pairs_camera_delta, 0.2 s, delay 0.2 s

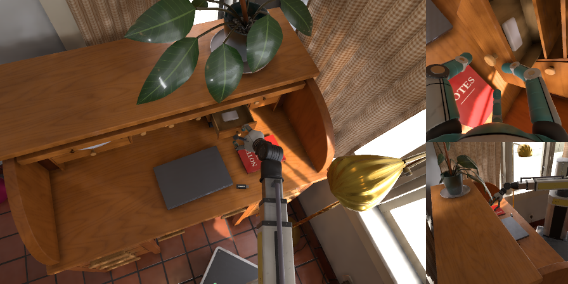R 139 -36 1271, -28 -32 91, 72 -69 -1, 72, tips 0 -56 147, 16 9 146, -50 29 147. Camera 1254, 6 -43 -90

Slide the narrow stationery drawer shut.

position x=-17 y=-46 z=+20 rotation rx=+0.0 ry=+0.0 rz=+0.0 grip=+3 index index_x=+5 index_y=+2 index_z=+1 middle middle_x=+0 middle_y=+1 middle_z=+0
